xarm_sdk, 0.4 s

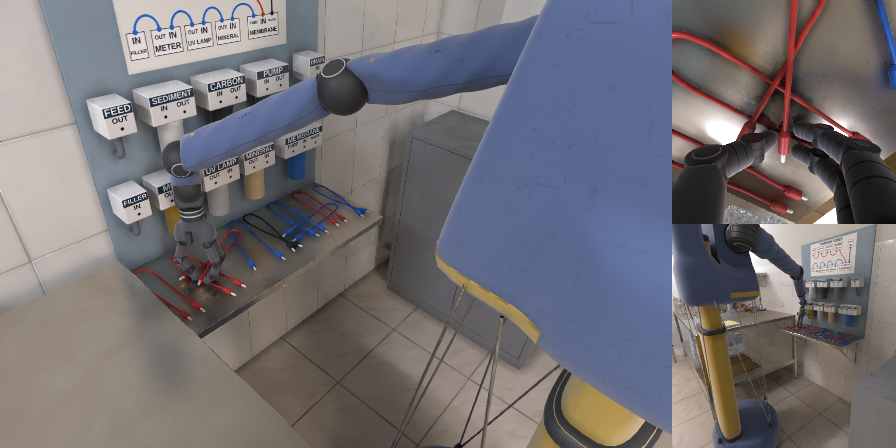R 806 270 783, -15 7 -99, -75 -66 7, 17, tips 0 -20 175, 15 20 177, -15 20 177. Base. Camera -124 678 1644, 58 -58 -57, -69 -73 4
arm.set_servo_cartesian([805.9, 269.7, 783.1, 176.1, 8.9, -49.1])
arm.set_gripper_position(97)
arm.move_thumb(0.0, -19.7, 175.1)
arm.move_index(15.2, 20.2, 177.3)
arm.move_middle(-15.2, 20.1, 177.3)
base.move(0.0, 0.0, 0.0)

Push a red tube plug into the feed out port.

arm.set_servo_cartesian([805.4, 268.8, 780.0, 176.1, 8.9, -49.1])
arm.set_gripper_position(63)
arm.move_thumb(0.0, -17.4, 175.2)
arm.move_index(15.2, 17.7, 177.3)
arm.move_middle(-15.2, 17.0, 177.4)
